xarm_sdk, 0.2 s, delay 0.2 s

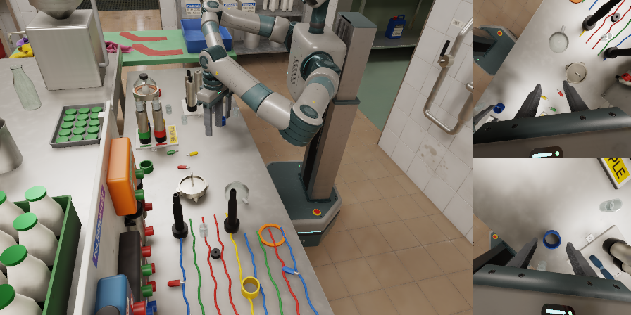R 462 15 63, 0 0 -100, 75 -66 0, 76. L 506 407 239, 0 -1 -100, 55 83 0, 56. Base. Camera 531 1359 888, -9 -77 -64, -100 9 4
right.set_servo_cartesian([461.5, 15.4, 63.3, 179.9, 0.1, 48.5])
right.set_gripper_position(502)
left.set_servo_cartesian([506.4, 407.3, 239.3, -179.7, 0.3, 146.5])
left.set_gripper_position(371)
base.move(0.0, 0.0, 0.0)

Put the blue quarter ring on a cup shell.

right.set_servo_cartesian([460.8, 16.8, 57.3, 180.1, -0.2, 48.5])
left.set_servo_cartesian([479.1, 548.3, 234.4, -180.1, 0.1, 146.6])
